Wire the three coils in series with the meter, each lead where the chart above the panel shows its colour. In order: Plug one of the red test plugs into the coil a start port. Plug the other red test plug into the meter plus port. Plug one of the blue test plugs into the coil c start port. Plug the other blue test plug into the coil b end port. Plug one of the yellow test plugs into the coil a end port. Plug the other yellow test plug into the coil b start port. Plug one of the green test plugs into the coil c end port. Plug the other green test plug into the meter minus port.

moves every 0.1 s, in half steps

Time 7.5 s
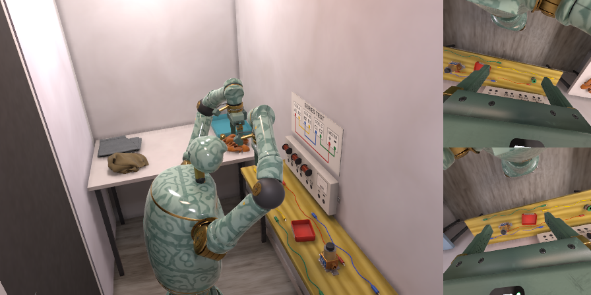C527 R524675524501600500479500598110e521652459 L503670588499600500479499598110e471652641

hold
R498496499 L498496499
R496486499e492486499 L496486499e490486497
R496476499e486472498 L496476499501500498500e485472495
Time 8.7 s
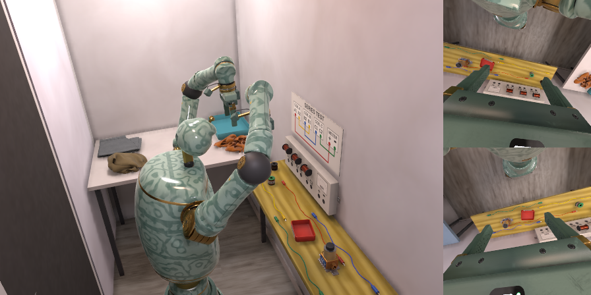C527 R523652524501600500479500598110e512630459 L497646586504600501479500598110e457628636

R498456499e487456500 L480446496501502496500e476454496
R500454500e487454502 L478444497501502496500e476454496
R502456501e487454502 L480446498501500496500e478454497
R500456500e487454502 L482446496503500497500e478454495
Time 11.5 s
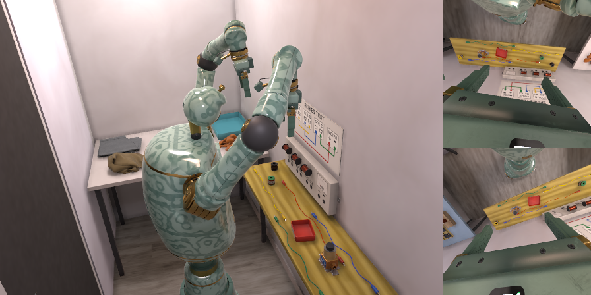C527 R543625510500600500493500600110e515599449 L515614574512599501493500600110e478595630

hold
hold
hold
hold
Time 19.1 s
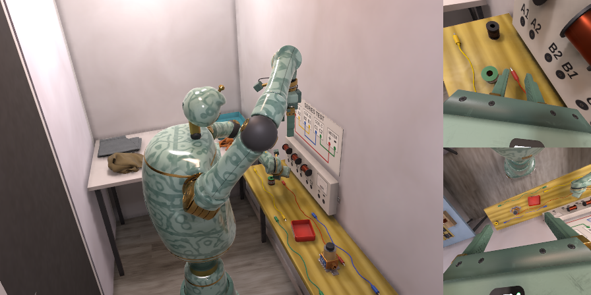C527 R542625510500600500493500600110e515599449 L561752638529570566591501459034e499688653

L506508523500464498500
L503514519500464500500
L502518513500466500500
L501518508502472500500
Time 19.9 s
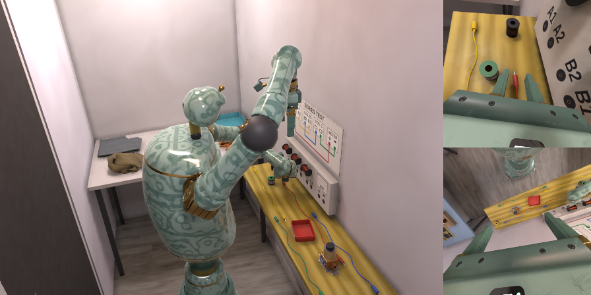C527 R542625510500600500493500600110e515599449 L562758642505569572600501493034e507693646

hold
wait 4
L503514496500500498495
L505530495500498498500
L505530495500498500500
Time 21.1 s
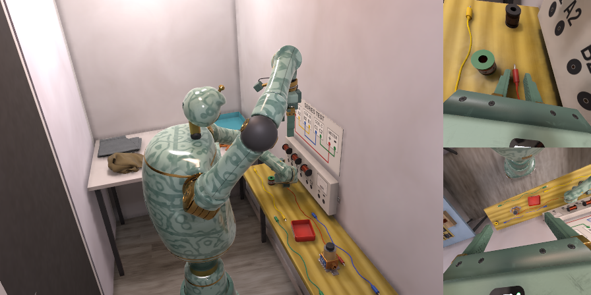C527 R542625510500600500493500600110e515599449 L563766641504569572600500494029e509697642

L500504500
hold
hold
L498498500500500500471
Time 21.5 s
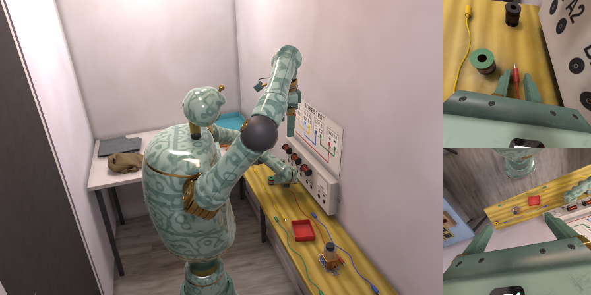C527 R542625510500600500493500600110e515599449 L563767641504569572600500494029e509698642

hold
hold
L500500500
L500496500
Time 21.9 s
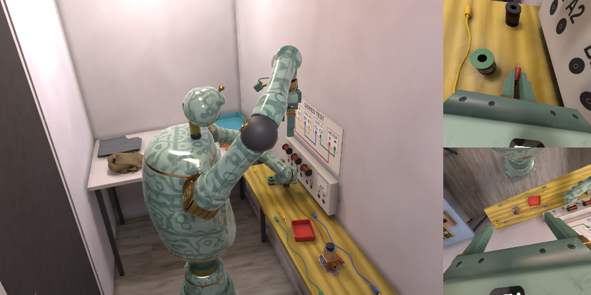C527 R542625510500600500493500600110e515599449 L563767641504569572600500494011e509697642

L496480499
L491460503
L480438511500502500500e486464534
L470424521500504500500
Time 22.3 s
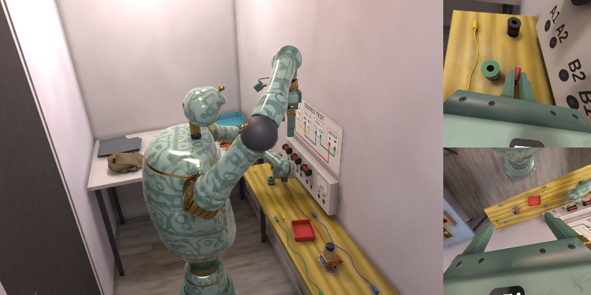C527 R542625510500600500493500600110e515599449 L560756643506569572600500492011e507693646

L466422541500510500500
L469426561500516500500
L472436578500522500500
L476446587502526502500
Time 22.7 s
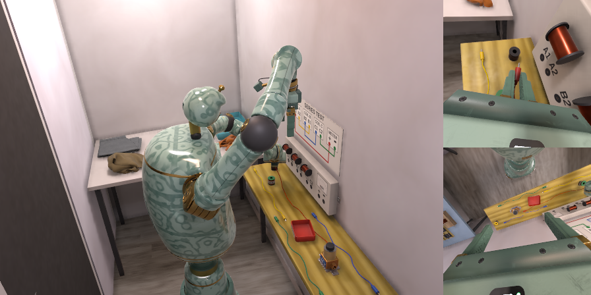C527 R542625510500600500493500600110e515599449 L554741657516570570598500478011e493682659

L478452589502528502500
L480454590500528500500
L480456590500530500500
L480456590500530500500
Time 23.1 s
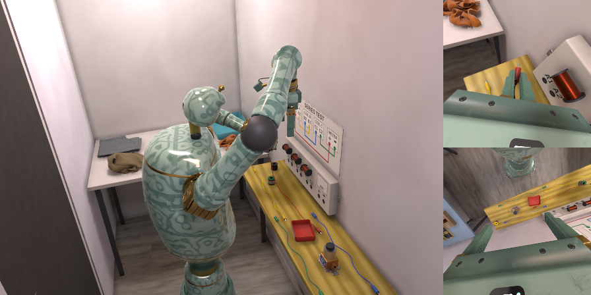C527 R542625510500600500493500600110e515599449 L549732677530570565591500458011e473669667

L478456589500530500500
L478458588500532500500
L484464576500534500500
L490474557500536500500
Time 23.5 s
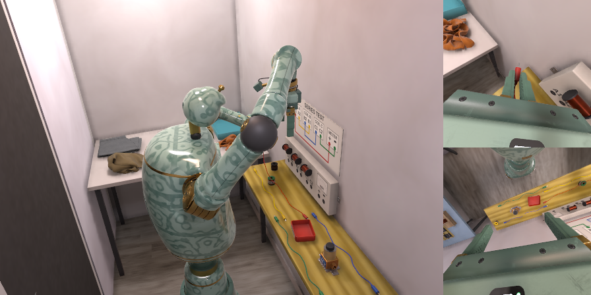C527 R542625510500600500493500600110e515599449 L545723695545570556578501437011e455658667

L503500517500536500500
L514524476500536500500
L524544445500538500500
L529556428498538500500
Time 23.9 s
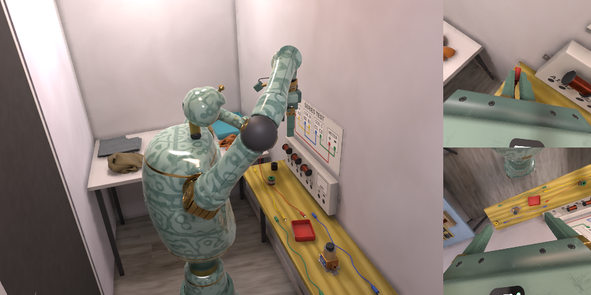C527 R542625510500600500493500600110e515599449 L549730689559569542557501418011e453656667

L531560420498538500500
L531558420500538500500
L535560427500536500500
L540560436498532500500
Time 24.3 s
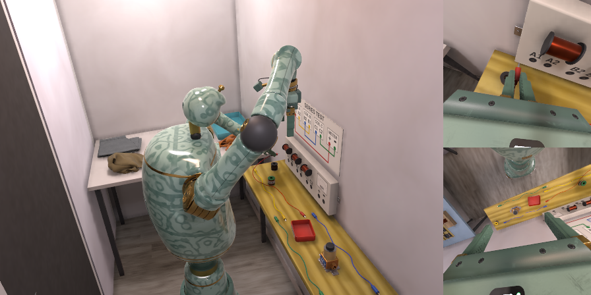C527 R542625510500600500493500600110e515599449 L557743672568569524532500405011e460662668

L538548458498524500500
L530532479500516500500
L518516493
L504504499500502500500
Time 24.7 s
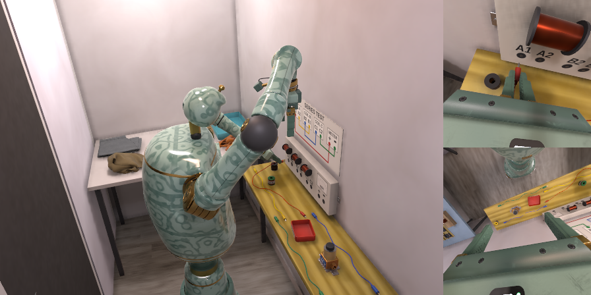C527 R542625510500600500493500600110e515599449 L562750668570569516522500403011e466668668

hold
hold
L500498500
hold
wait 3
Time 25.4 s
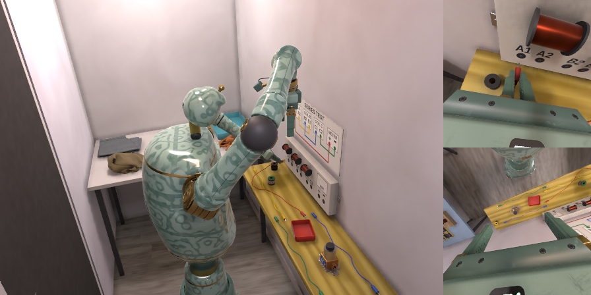C527 R542625510500600500493500600110e515599449 L562749668570569516522500403011e466668668

L512500500
L524500502500498498500
L526498503
L522498504
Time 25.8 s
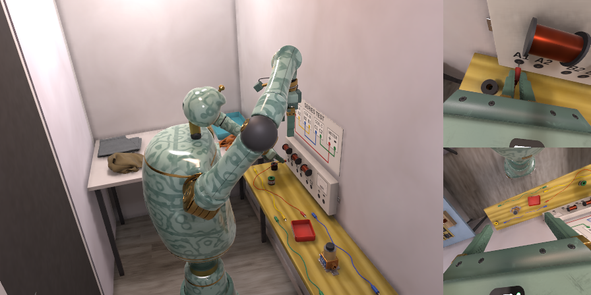C527 R542625510500600500493500600110e515599449 L567749668571569517523500403011e469669667

L517498505
L518498503
L523498506
L527500507
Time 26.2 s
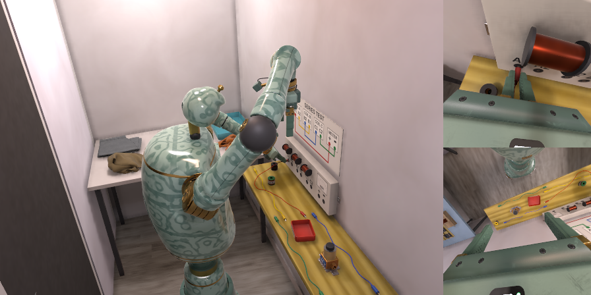C527 R541625510501600500493500600110e515599449 L569749669570570516523500403011e471671667

L529498507e525506496
L535498508
L533498510
L523498506
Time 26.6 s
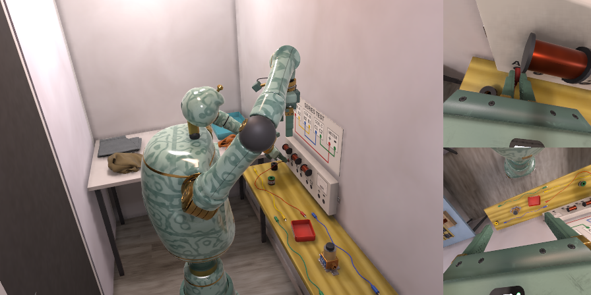C527 R541625510501600500493500600110e515599449 L571749669569570516523500403011e473671667

L513498504
L504498501
L498498500
L492498497
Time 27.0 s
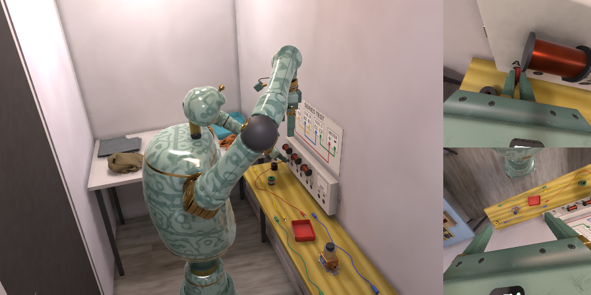C527 R542625510500600500493500600110e515599448 L571749669570569517523500403011e472670667

L492498497
hold
hold
L498498498500500500510
L500500498500500500512
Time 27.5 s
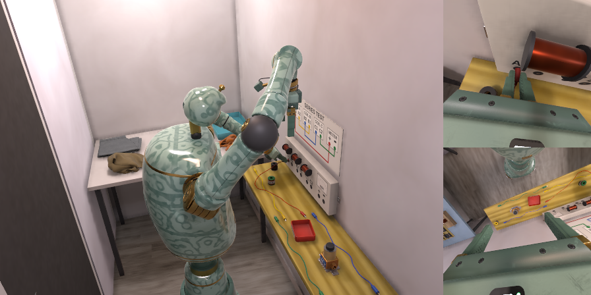C527 R542625510500600500493500600110e515599449 L571749669571569517523500403013e472670667

hold
L498498500500502500513
L490486498
L479472494500502500500
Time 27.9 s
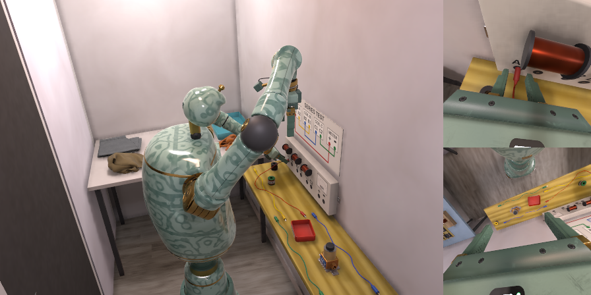C527 R542625510500600500493500600110e515599449 L570748669571569517523500403036e471670667

L468462484500508500500
L463462471500516502500
L474474442500526502500
L489486415500532502500
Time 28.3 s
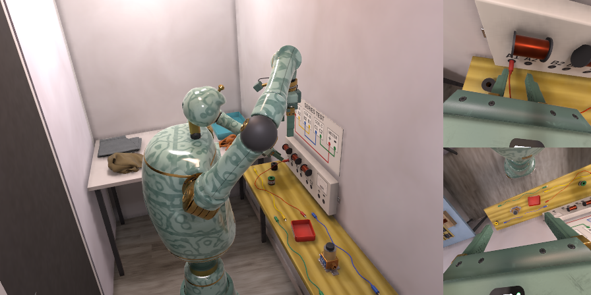C527 R542625510500600500493500600110e515599449 L563741662572569508511500401036e463664668

L502500399501532504500
L511510394501532504500
L517514393500530502500
L518514398500528502500
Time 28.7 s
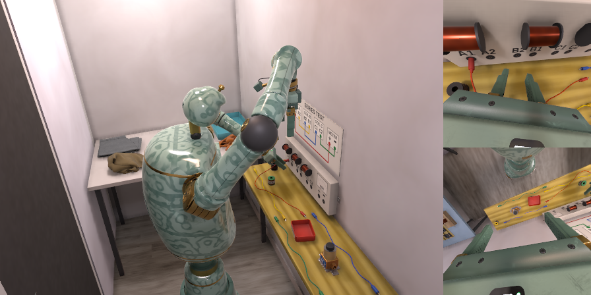C527 R542625510500600500493500600110e515599449 L565742639570571492487501401036e468667667

L519514396500530502500
L519514396500530502500
L517514395500528502500e557524486
L517514397500528502500
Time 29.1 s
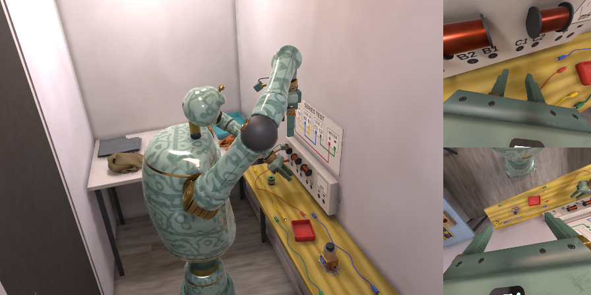C527 R542625510500600500493500600110e515599449 L569746616566572477466501406036e479673665

L518514398500528502500
L517516397499528504500
L516516397501528504500
L516518399502530502500
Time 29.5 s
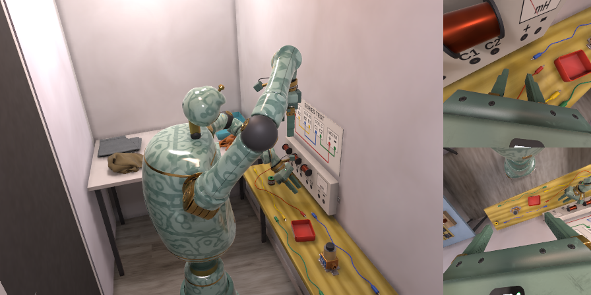C527 R542625510500600500493500600110e515599449 L573749594558573464446501416036e494679659

L513524405500530502500
L512530413500528502500
L509532441500522502500
L504530468500516502500
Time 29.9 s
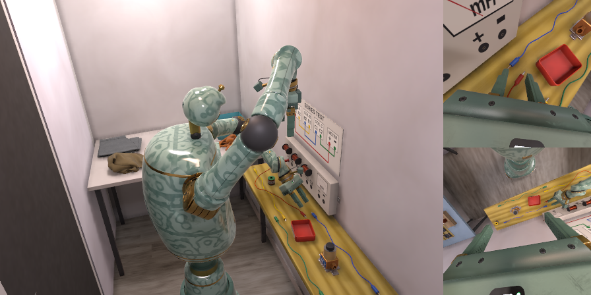C527 R542625510500600500493500600110e515599449 L576756576548574453430500428036e507683651

L500518488500508500500
hold
hold
hold
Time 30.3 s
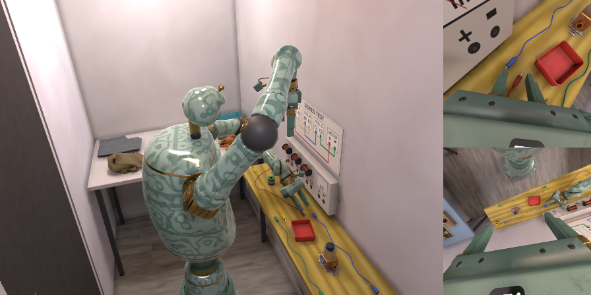C527 R542625510500600500493500600110e515599449 L576758574546574452428500431036e508683649

hold
L500500500500502500500
hold
L500498500500500500500
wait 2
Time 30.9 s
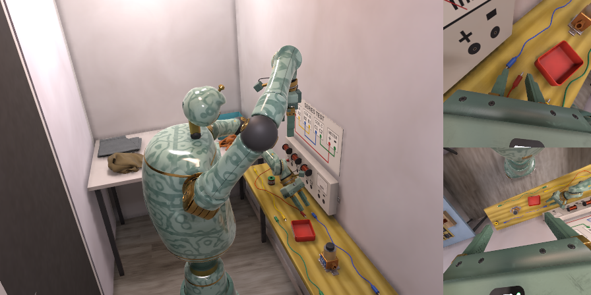C527 R542625510500600500493500600110e515599448 L576758574546574451427500431036e509683649

L494514499500498500495
L490528498500496500500
L492526499
L496522499500498500500
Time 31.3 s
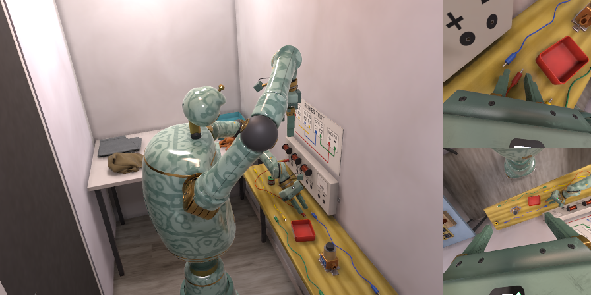C527 R542625510500600500493500600110e515599448 L575762574547574452428500430031e508687649

L498518500
L498514500
L498510500
hold
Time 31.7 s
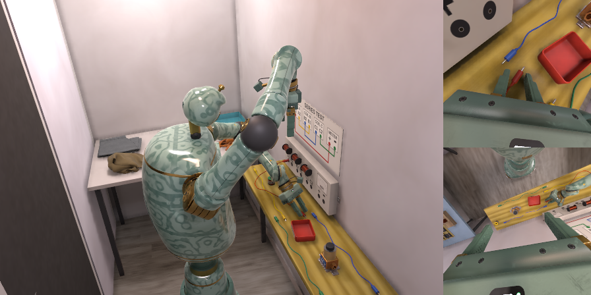C527 R542625510500600500493500600110e515599448 L574766574547574452429500430031e508689648

hold
L500498500500500500469
hold
hold
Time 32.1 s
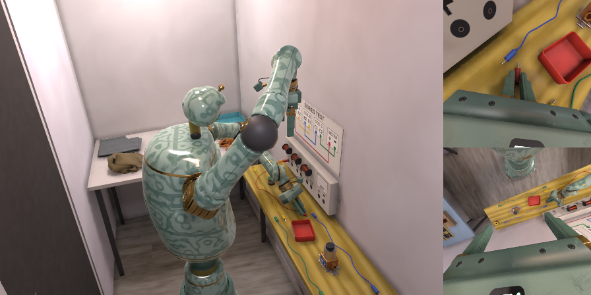C527 R542625510500600500493500600110e515599448 L574766574547574452429500430011e508689648

hold
L500498500
L500482500500496500500
L500464500500492500500
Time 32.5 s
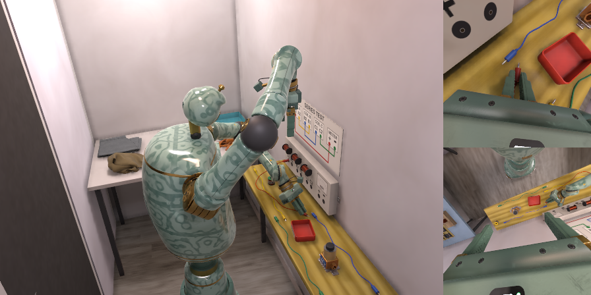C527 R542625510500600500493500600110e515599448 L575764574547574453430500429011e507688648

L498458500500482500500
L500456500500472500500
L503460505500468500500
L505466507500466498500
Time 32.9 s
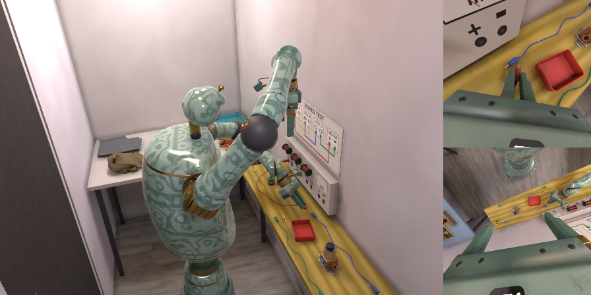C527 R542625510500600500493500600110e515599448 L575755574555575462444499417011e504689650

L506474509500464498500
L506480511500464500500
L508486514500464500500
L510490514500464498500
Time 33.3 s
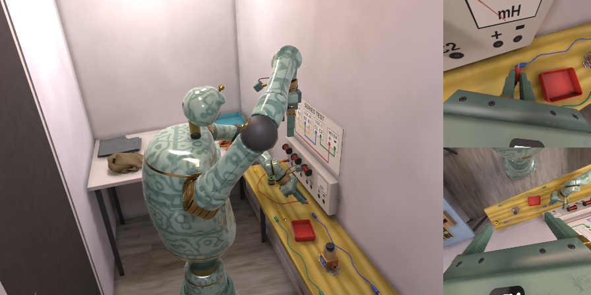C527 R542625510500600500493500600110e515599448 L576751577563575478468500405011e504693648

L510492512500464498500
L510494510500464500500
L513496508500464500500
L515498509500464500500
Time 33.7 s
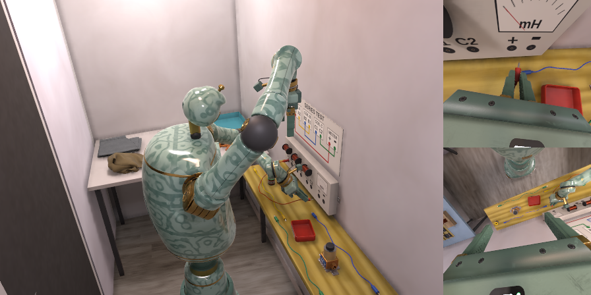C527 R542625510500600500493500600110e515599449 L579750579567574496495500400011e506697644

L515498507502466500500
L513498504502468500500
L509498504500474500500
L506498501500482500500
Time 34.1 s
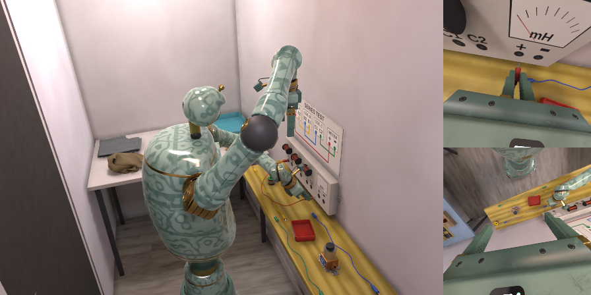C527 R542625510500600500493500600110e515599449 L582749581566574512518500402011e510702637

L504500501
hold
hold
hold
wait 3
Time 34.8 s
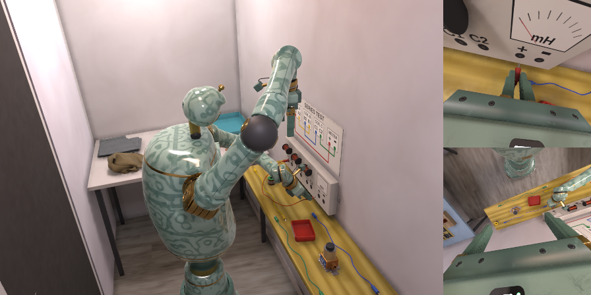C527 R542625510500600500493500600110e515599448 L583749581565575515522500402011e511702636

L509498504
L519498506
L521498506
L520498504
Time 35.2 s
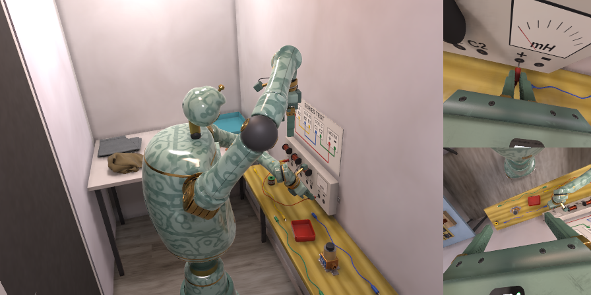C527 R542625510500600500493500600110e515599448 L586749582565575515522500402011e512702635

L519498506
L520498504
L523498506
L527498507
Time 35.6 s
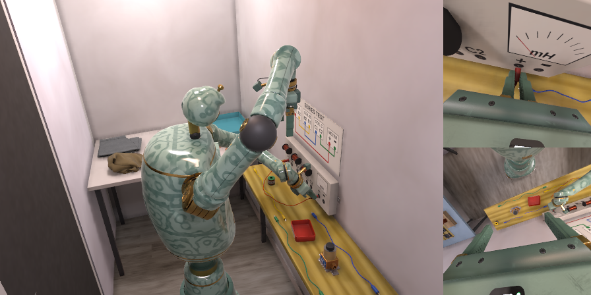C527 R542625510501600500493500600110e515599449 L588750582564576514522500402011e513701634

L531498508
L537498509
L537498509
L529496507
